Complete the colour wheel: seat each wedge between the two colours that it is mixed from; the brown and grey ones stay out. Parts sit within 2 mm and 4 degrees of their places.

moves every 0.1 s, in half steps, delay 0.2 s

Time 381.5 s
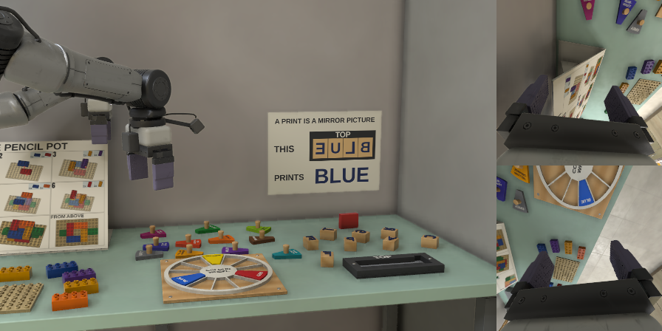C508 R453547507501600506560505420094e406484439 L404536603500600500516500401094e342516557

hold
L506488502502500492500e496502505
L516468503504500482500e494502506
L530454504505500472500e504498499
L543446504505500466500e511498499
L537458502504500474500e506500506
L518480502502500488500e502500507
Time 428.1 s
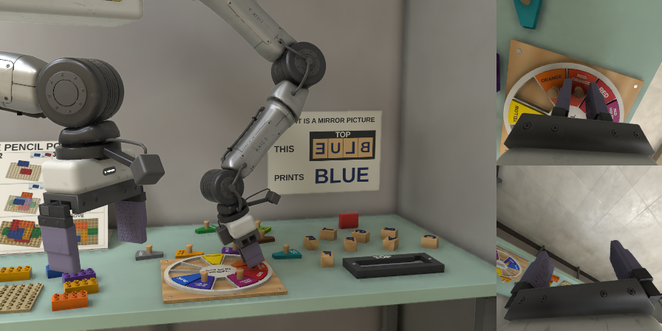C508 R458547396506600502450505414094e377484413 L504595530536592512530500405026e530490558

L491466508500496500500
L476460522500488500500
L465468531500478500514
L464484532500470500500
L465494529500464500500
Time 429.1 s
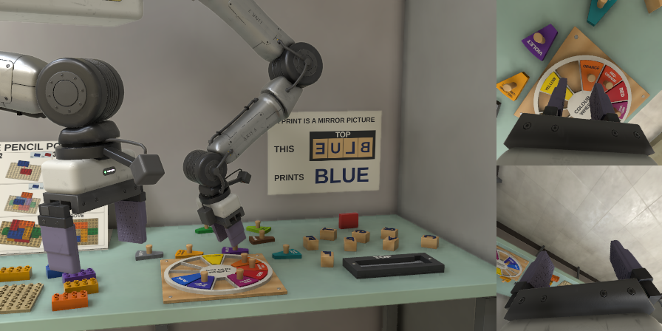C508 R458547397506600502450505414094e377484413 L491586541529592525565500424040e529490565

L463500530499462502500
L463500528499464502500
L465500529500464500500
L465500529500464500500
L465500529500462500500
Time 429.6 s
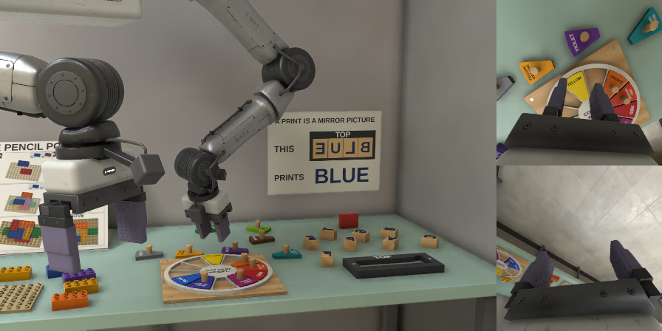C508 R458547396506600502450505414094e377484413 L482585549519593532585500448040e525492571

L465502531500462500500
L463502528500464500500
L463504528500464500500
L466508527500468500500e488504517
L468516525500476500500e486508510
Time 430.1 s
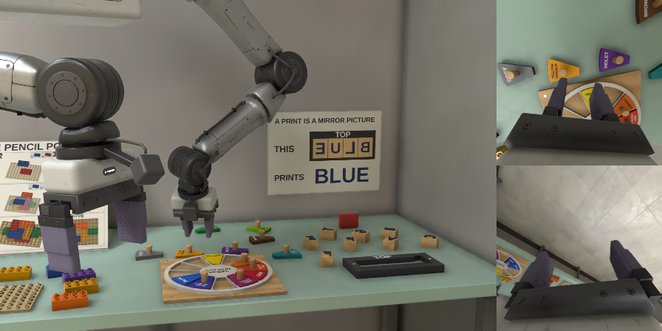C508 R458547396506600502450505414094e377484413 L471586557506593537599500484040e521493578

L477518518500486500500
L489514507
L498508499
L501504498
hold
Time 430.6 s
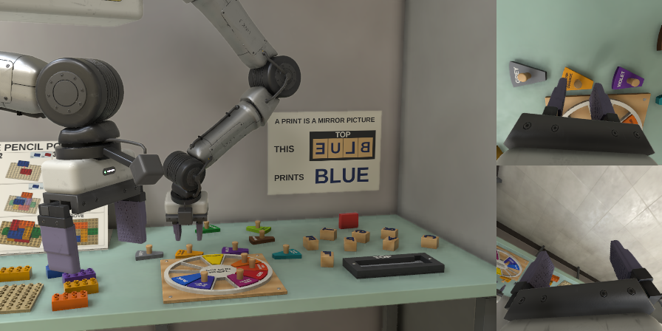C508 R458547396506600502450505414094e377484413 L465589562500593538600500500040e518495581

hold
hold
L499508504499500502486
L498518508
L499524510500500500500
L500526506
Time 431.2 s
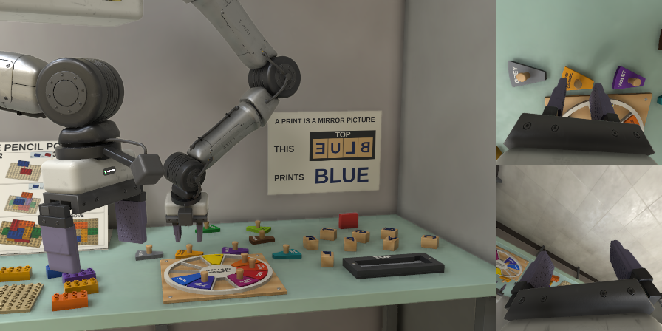C508 R458547396506600502450505414094e377484413 L465590562500593538600500499040e517496580

L499522502
L500514500
L500506500
hold
hold
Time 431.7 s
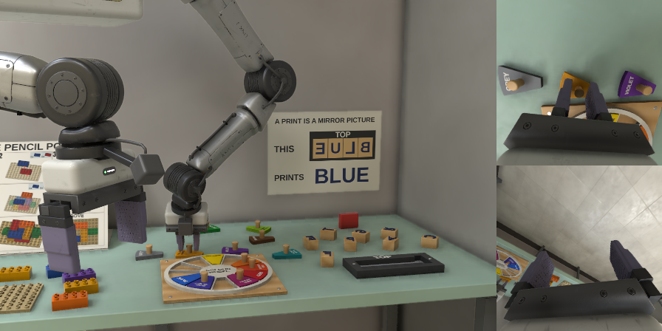C508 R458547396506600502450505414094e377484413 L465596564500593538600500499026e515498580

L500500500500500500474
hold
hold
hold
hold
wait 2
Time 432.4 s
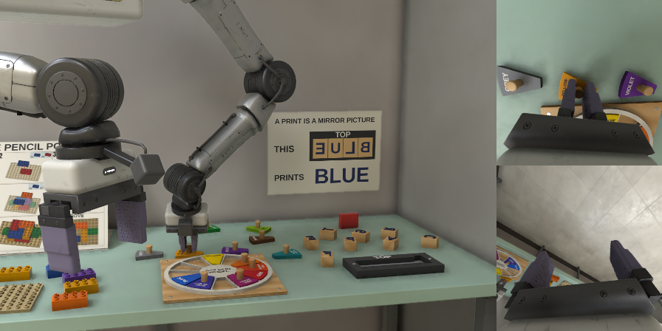C508 R458547396506600502450505414094e377484413 L465596564500593538600500499015e514498580

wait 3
L500486500
L501470498
L508458496500506500500
L513456492500514500500
L515466492500526500500
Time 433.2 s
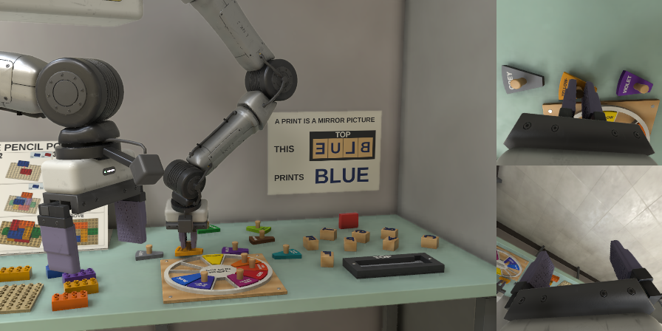C508 R458547396506600502450505414094e377484413 L465593563500593538600500499014e516497581

L513480492500534500500
L513488492500536500500
L516490489500536500500
L516490490500536500500
L516492489501536498500e511498480
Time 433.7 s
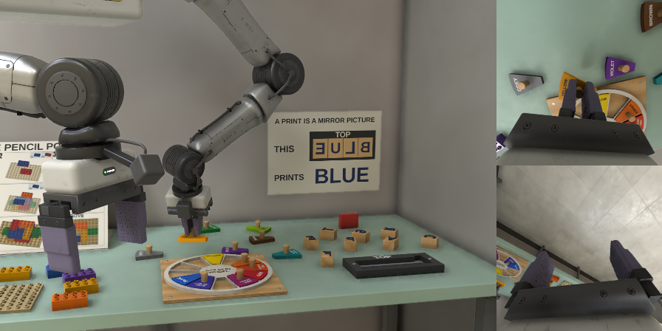C508 R458547396506600502450505414094e377484413 L468586561508593536598500478014e520494579

L518494489501538498500e511498478
L519496487500538500500
L516496489500536500500
L516498489500536500500
L517498487500536500500
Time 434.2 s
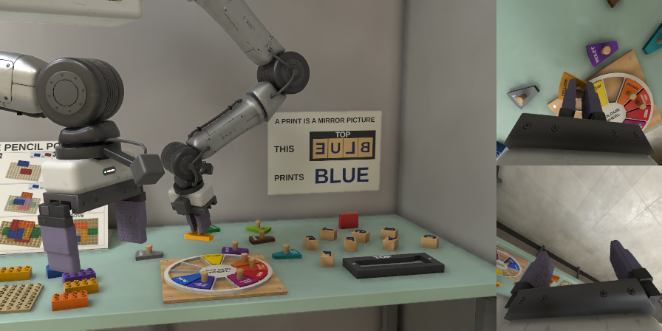C508 R458547396506600502450505414094e377484413 L474583558521593531582500443014e523493575

L517498487500536500500
L517498487500538500500
L516500489500538500500
L517500487500536500500
L519500487500536500500
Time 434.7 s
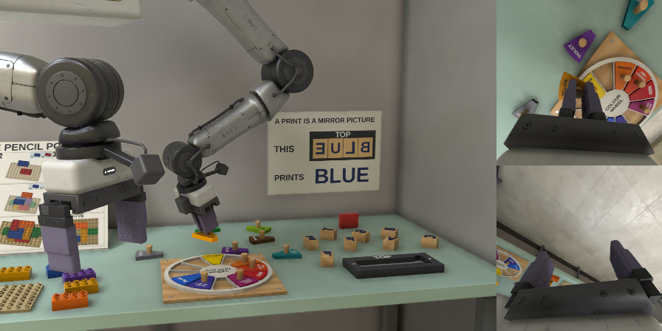C508 R458547396506600502450505414094e377484413 L478583555530593522558500418014e525492572

L517500487500536500500e512492483
L517500487500536500500e512492483
L517500487500536500500e513492487
L516500489500536500500
L515502486498538499500
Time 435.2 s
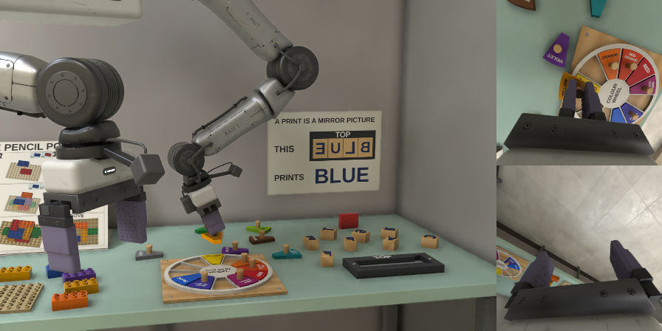C508 R458547396506600502450505414094e377483413 L483583551536593510526500404014e527490568

L515502486500538500500
L515504486500536500500
L517504487500536500500
L520508485500534500500
L522516484500530500500
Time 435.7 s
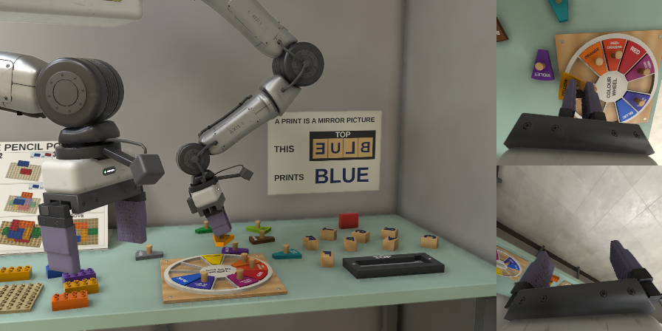C508 R458547396506600502450505414094e377484413 L487583547537593497491500400014e530488565

L518526485500518500500
L512532489
L506526494
L503516499e495508490
Le499504491
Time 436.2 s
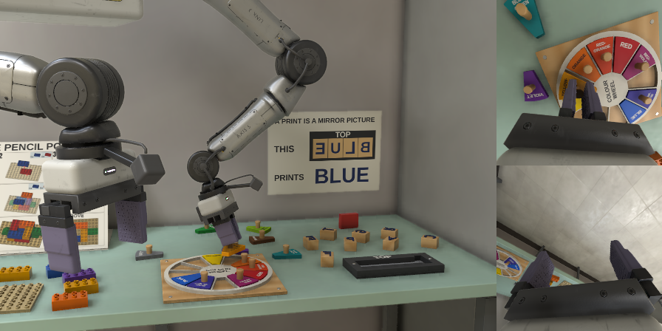C508 R458547396506600502450505414094e377484413 L492589544536593489470500405014e531488563

L500502500
hold
hold
L497502501
L497504501
L497506501
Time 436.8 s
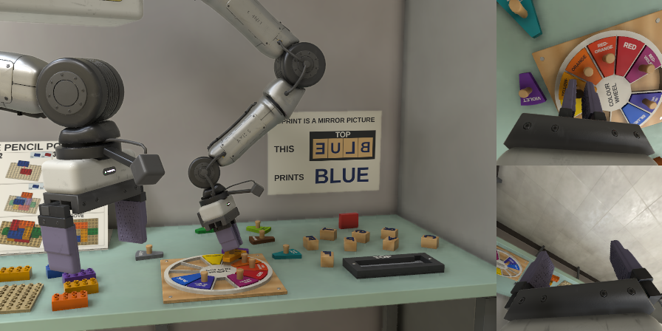C508 R458547396506600502450505414094e377484413 L492591543536593489470500405014e531489561

L500508500
L500510500
L499510502
L499508502
L500506500
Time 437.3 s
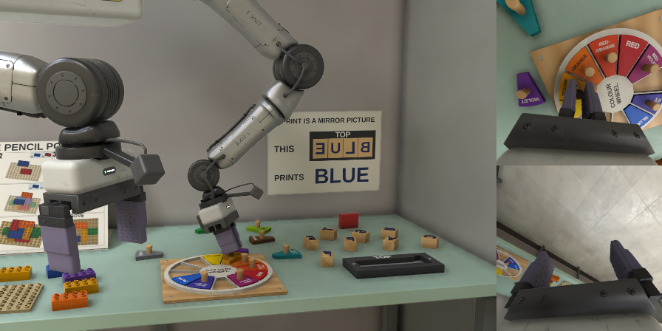C508 R458547396506600502450505414094e377484413 L492593544536593489470500404014e530490561

L501504498
hold
hold
L500500500500500500513
hold
hold
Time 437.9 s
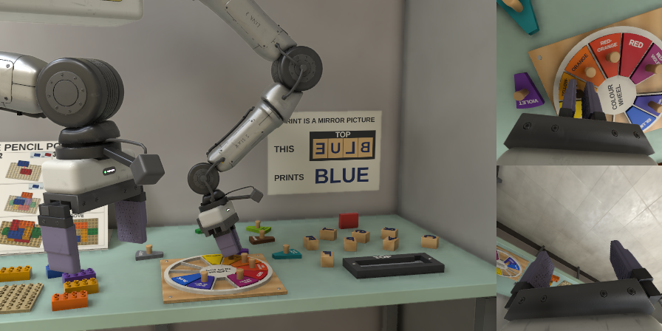C508 R458547396506600502450505414094e377484413 L492594544536593489470500404014e529491560

hold
L500498500
L500486500
L500474506
L493464527500498500500
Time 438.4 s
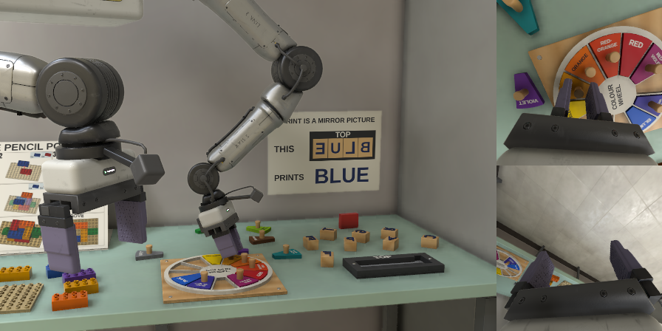C508 R458547396506600502450505414094e377484413 L492594544536593489470500404027e529491561

L485460552500492500514
L479472577500480500500
L476488591498470499500e488500544
L473498596498466499500
L472500598501466498500
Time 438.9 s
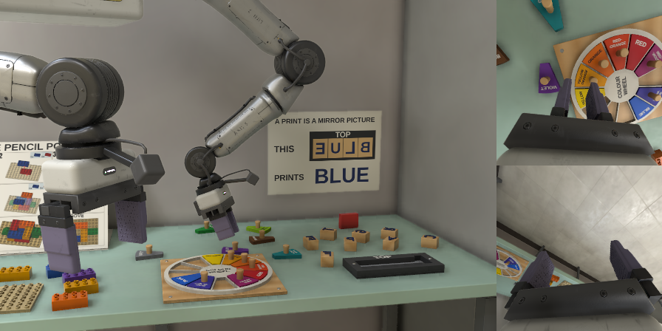C508 R458547396506600502450505414094e377484413 L489586554536593492478500403032e531487568

L474500599501466498500
L474500599500464500500
L472500598500464500500e479502537
L472500598500466500500
L471502596500466500500
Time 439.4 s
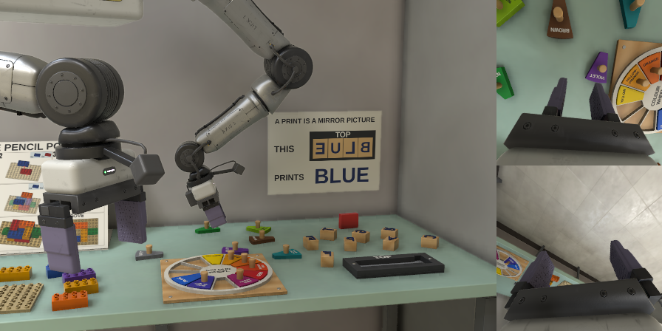C508 R458547396506600502450505414094e377484413 L482585581538593504510500401041e525488581

L472500598502464501500
L473502594502466501500
L476506587500472500500
L479512565500482500500e476512515
L486516542500492500500
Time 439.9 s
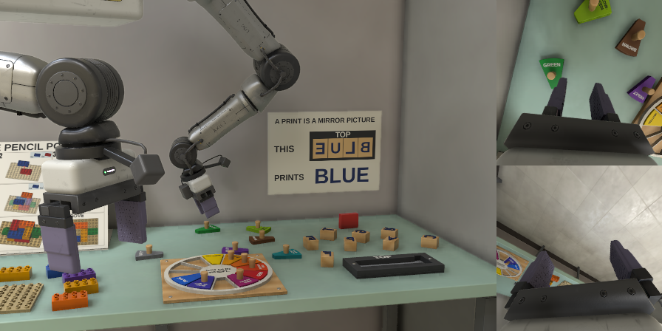C508 R458547396506600502450505414094e377484413 L475586607535592516542500409041e518488592

L494516517
L498512506
L500508500
hold
hold
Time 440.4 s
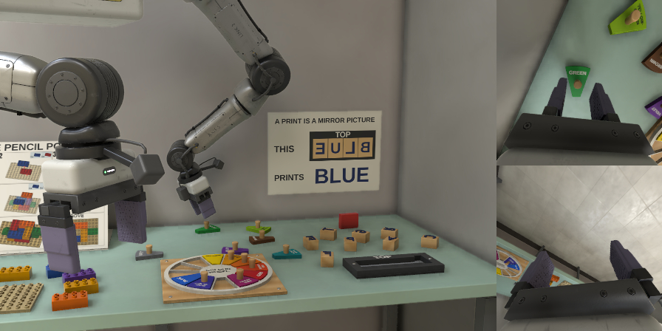C508 R458547396506600502450505414094e377484413 L472589618533592519549500413041e514491594

hold
L503508503500500500486
L505518504
L505524504
L503526503
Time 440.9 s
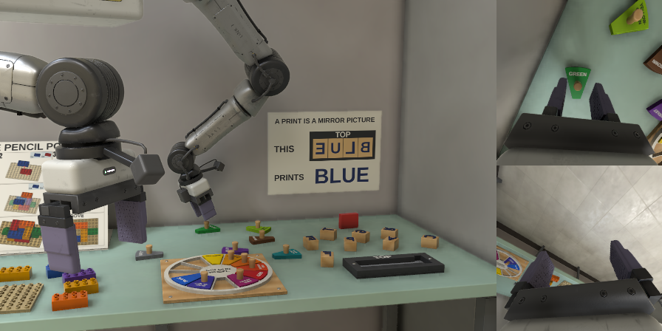C508 R458547396506600502450505414094e377484413 L472591618533592519549500413041e513491594

L501522503
L499514502
L500506500
hold
L500500500500500500474
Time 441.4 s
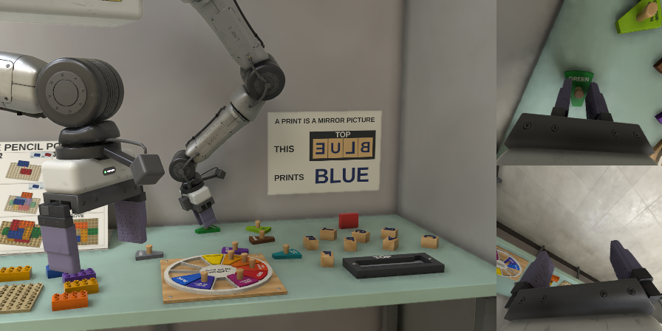C508 R458547396506600502450505414094e377484413 L473596619533592519549500413027e510494593

hold
hold
hold
hold
hold
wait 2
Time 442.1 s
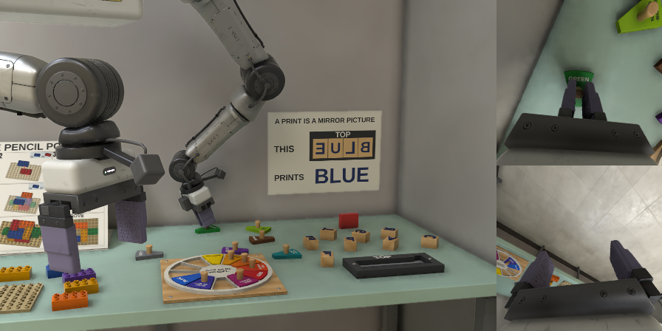C508 R458547396506600502450505414094e377484413 L473596619533592519549500413014e510494593

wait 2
L500484500
L499468496500498500500
L501450484500494500500
L500440466500486500500
L500454456500476500500e533472494
L499474453500468500500
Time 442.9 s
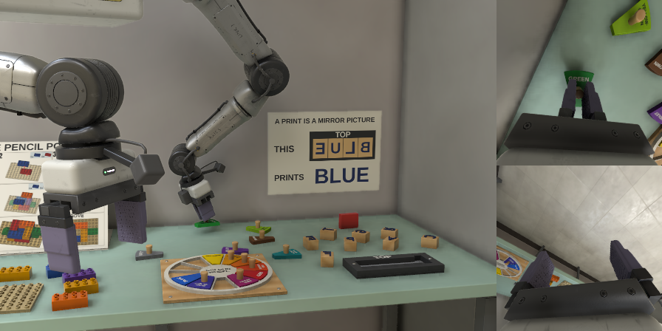C508 R458547396506600502450505414094e377484413 L472592618533592519550500414014e514490594

L497490453500462500500
L497496457500462500500
L498498455500462500500
L496500454500462500500
L496500454500462500500
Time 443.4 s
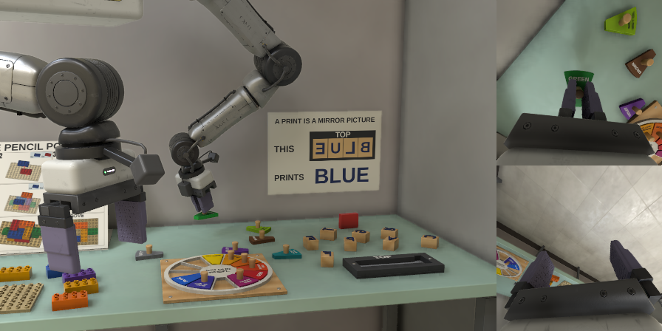C508 R458547396506600502450505414094e377484413 L472583606527592528572500431014e520485593

L497500457500464500500
L497500457500464500500
L495500456500462500500
L496500454500462500500e509502486
L496500454500462500500e509502484
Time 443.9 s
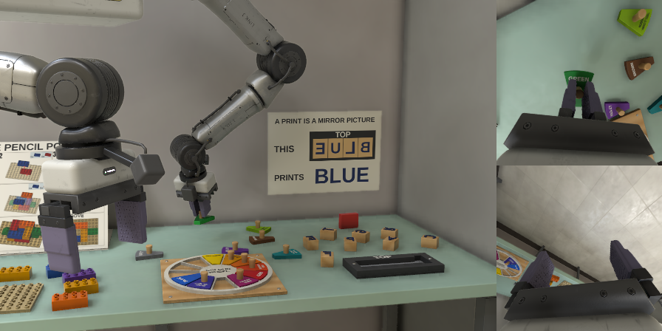C508 R458547396506600502450505414094e377484413 L471583593514592536593500463014e522485591

L496500454500462500500
L495500456499462502500
L498500455500464500500
L499500453500464500500
L495500452500462500500
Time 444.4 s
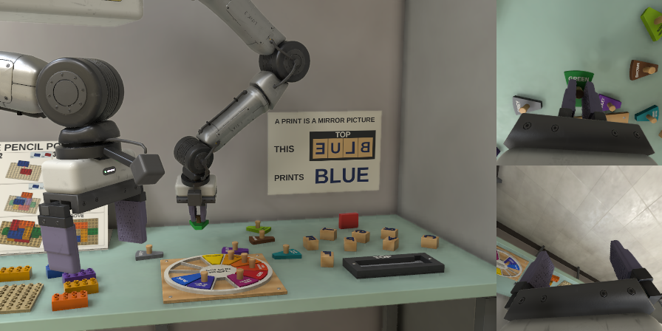C508 R458547396506600502450505414094e377484413 L469583581500592539600500499014e524485588

L496500454500462500500
L496500454500462500500
L496500454498462499500
L496500454498462499500
L496500454499464502500
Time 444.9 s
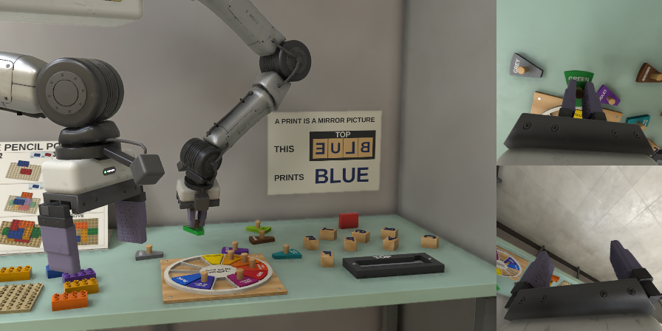C508 R458547396506600502450505414094e377484413 L469583568487592537594500534014e524486586

L497500453499464502500
L497500451500462500500
L497500453500462500500e499506489
L497500453500462500500
L499500451500462500500
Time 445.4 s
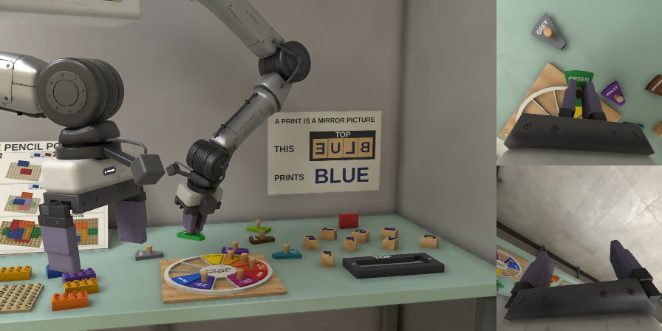C508 R458547396506600502450505414094e377484413 L467583555475592529576500565014e524487585

L497502451500464500500
L496510442500468500500
L497520434500472500500
L498530449498484499500
L500536475
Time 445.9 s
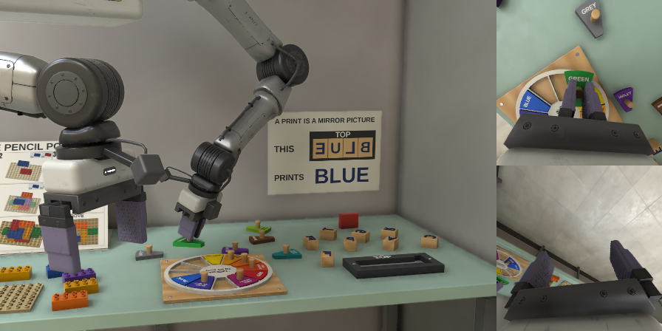C508 R458547397506600502450505414094e377484413 L467584541466592519550500587014e522490582

L500528494500500500500
L501516498
hold
L500502500
hold
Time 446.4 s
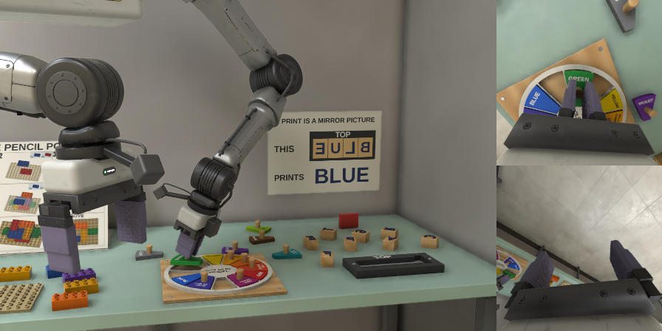C508 R458547396506600502450505414094e377484413 L466591534465592517544500590014e518496577

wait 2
L500502500
L498504499
L497506501
L497508501
L500510500
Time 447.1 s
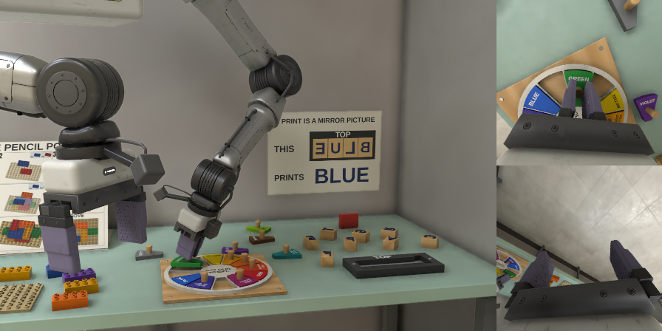C508 R458547396506600502450505414094e377484413 L466592533465592517544500590014e518496577

L500510500
L500508500
L500506500
L500504500
L500502500
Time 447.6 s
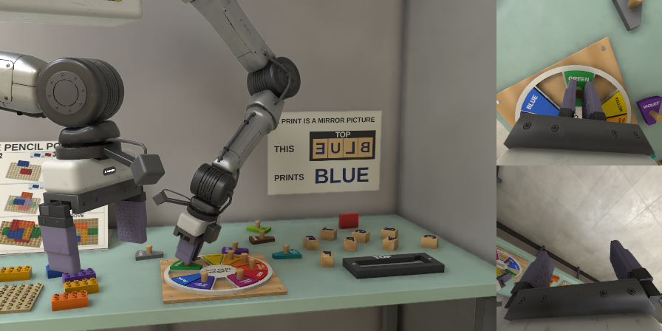C508 R458547396506600502450505414094e377484413 L466594533465592517544500590014e517497576

hold
hold
L500500500500500500512
hold
hold
hold
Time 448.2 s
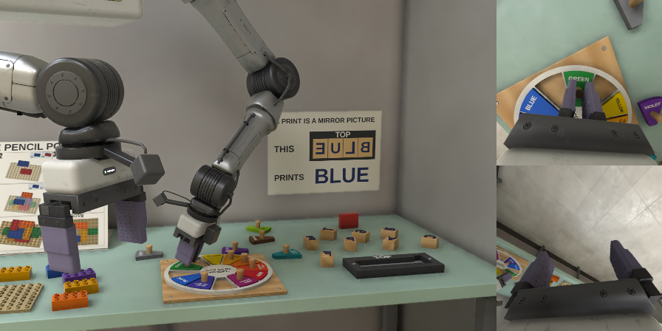C508 R458547396506600502450505414094e377484413 L466595534465592517544500590015e516498576

hold
hold
L500492500
L500478500
L508466515
L520460540500504500500
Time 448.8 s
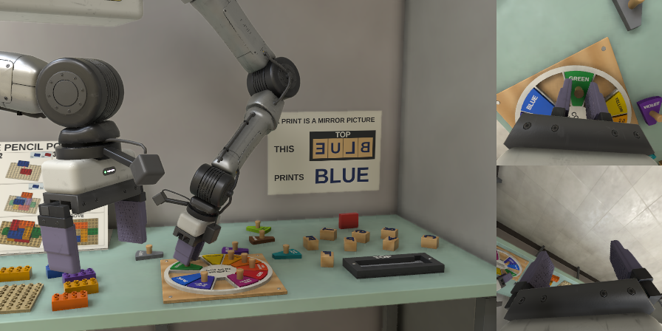C508 R458547396506600502450505414094e377484413 L466593533465592517544500590026e517498576

L533466566500510500514e537450533
L541482585500520500500
L547494595500526500500
L545498599502528501500
L548500598502528501500
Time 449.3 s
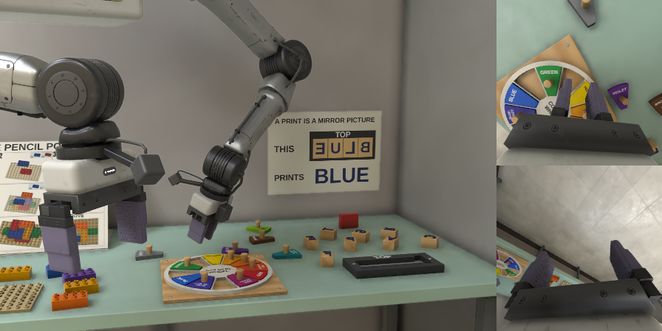C508 R458547396506600502450505414094e377484413 L474586549468592520553500585031e524487584

L550500598500530500500
L550500598500530500500
L548500598500528500500
L548500598500528500500
L548500596500530500500
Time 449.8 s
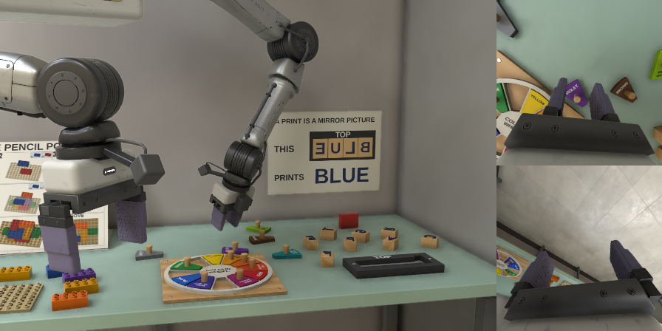C508 R458547397506600502450505414094e377484413 L486585573473592528572500569040e529475592

L550500598502530501500
L550500598503528499500
L548502596501526498500
L544504590500524500500
L536510575500518500500
